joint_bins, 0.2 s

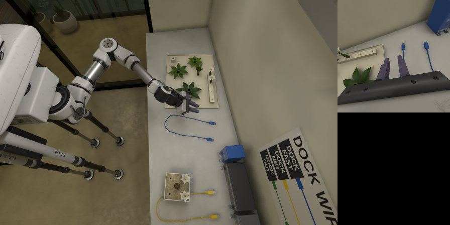R joints -69 95 98 119 135 50 -65, 830 55 100, 77 -8 -63, -10 -99 0, 23. Torso joints 592. Base. Camera 704 -344 906, -3 43 -90, 100 -4 -5

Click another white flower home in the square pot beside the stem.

127 122 130 111 135 135 121 52 131 128 128 128
